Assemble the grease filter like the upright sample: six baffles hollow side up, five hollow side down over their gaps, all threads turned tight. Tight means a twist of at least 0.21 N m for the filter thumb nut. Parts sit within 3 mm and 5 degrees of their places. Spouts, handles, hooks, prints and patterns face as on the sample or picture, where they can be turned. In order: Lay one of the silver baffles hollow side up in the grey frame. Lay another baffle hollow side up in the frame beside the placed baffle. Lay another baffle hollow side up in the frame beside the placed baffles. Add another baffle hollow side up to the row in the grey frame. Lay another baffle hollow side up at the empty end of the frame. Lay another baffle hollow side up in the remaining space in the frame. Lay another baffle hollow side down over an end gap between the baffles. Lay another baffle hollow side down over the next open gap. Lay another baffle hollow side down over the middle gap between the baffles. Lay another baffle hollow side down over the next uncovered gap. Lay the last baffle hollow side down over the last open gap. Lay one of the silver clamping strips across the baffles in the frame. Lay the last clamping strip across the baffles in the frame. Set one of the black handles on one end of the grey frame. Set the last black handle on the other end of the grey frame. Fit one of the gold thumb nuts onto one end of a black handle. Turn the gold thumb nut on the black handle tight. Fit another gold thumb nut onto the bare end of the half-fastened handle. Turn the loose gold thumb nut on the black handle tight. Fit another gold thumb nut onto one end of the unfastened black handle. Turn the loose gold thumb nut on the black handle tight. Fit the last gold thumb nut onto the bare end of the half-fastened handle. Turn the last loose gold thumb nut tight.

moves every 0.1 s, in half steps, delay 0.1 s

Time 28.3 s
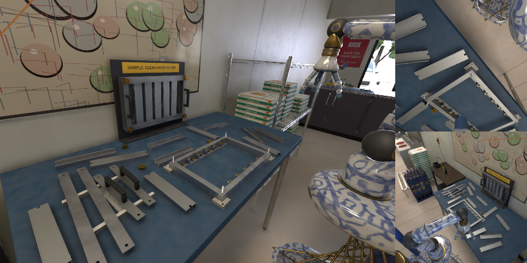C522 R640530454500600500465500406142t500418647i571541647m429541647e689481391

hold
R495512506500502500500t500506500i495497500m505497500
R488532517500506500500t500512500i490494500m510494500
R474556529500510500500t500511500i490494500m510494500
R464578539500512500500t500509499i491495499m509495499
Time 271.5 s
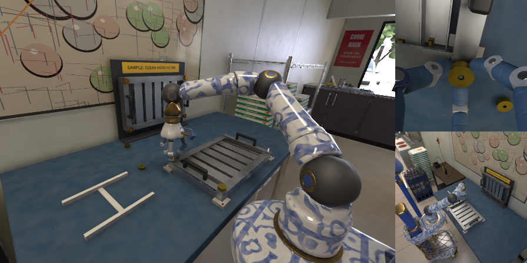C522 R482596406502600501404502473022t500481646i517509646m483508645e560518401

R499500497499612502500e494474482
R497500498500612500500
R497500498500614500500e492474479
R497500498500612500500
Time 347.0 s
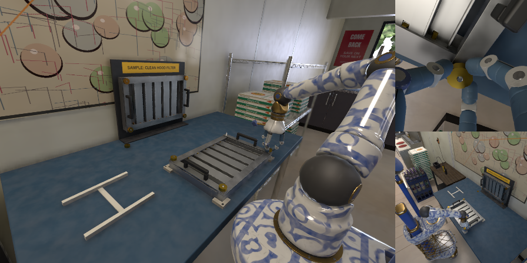C522 R593597436500600500571500571020t500482646i516505646m491517645e625501368

R504500493498516499500e499498497
R504500493498516499500t501520489i466499481m512467483
R506500494500514500500t501519490i466500481
R505498496500514500500t501519490i465501481
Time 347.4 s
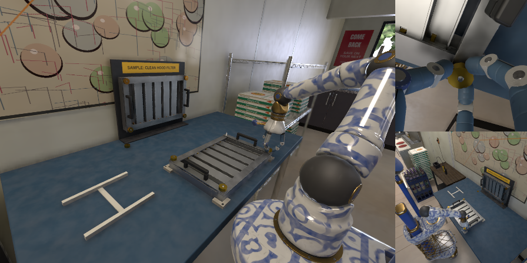C522 R593597435500600501576500565019t500482645i516504646m486513646e624501368

R501498498500498500500t501519490m517472482
Rt501519490m518472482
Rt501519490i466501481
Rt501519490
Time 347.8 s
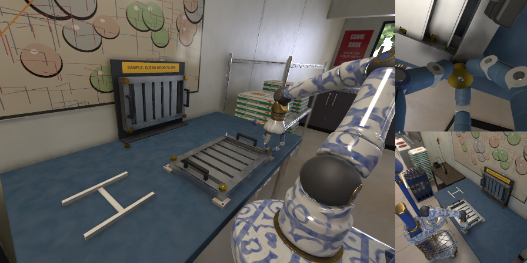C522 R593597436500600501575500567019t500482645i515506646m484512647e624501368

Rt501519490
Rt501514493i473497486m518480487
Rt500505498i491499497m506493497
Rt500499500i500501500m499500500
R501496498t500499500i500501500
R501496498t500498500i500502500m498500500
R501492498i500502499m498500499
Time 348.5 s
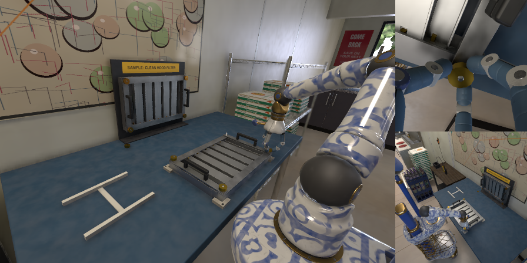C522 R593596435500600501575500566024t500480646i518506647m483514647e624500368

R501488498t500495500i504505500m495501500
R502480501i504506499
R502470501t500498500i503505500m497499500
R497454501t500496501i504504500m496500500e495488485
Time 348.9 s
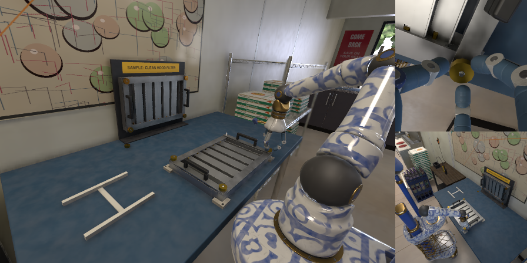C522 R593592435500600501576500565033t500476646i522511646m479514647e623499366

R493436500e491484480
R478414501502498501500e481474477
R458398500503496502500i500501500e473470476
R429404501505492503500
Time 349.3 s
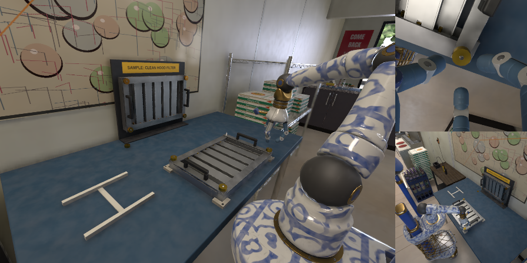C522 R590578435499600502575499566039t500473647i525514646m476514647e619494361

R405424502506488506500
R386454502507486507500
R375478501509484508500e466492521
R372492501511484509500e468498529
